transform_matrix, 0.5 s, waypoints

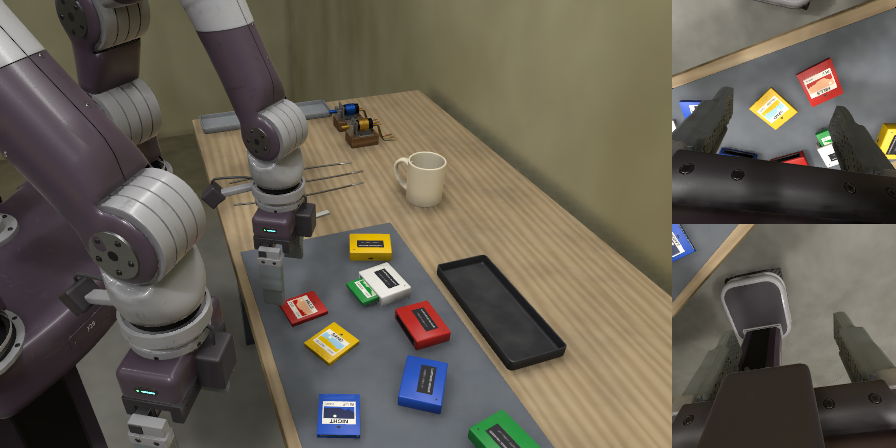R 344 -231 208, 0 0 -100, 0 -100 0, 94. L 340 83 132, 0 0 -100, 0 100 0, 94. Base. Camera 533 -514 651, -16 80 -57, 98 19 0
right matrix: 1.000 0.001 -0.001 0.344 0.001 -1.000 0.002 -0.231 -0.001 -0.002 -1.000 0.208; gripper: 0.094
left matrix: -1.000 0.000 -0.001 0.340 0.000 1.000 0.001 0.083 0.001 0.001 -1.000 0.132; gripper: 0.094
base: 0.000 0.000 0.000

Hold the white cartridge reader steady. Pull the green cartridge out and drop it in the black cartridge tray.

right matrix: 1.000 0.001 0.001 0.347 0.001 -1.000 -0.002 -0.215 0.001 0.002 -1.000 0.203; gripper: 0.073
left matrix: -0.995 0.096 0.006 0.346 0.096 0.995 0.003 0.090 -0.006 0.003 -1.000 0.131
base: 0.000 -0.001 0.000
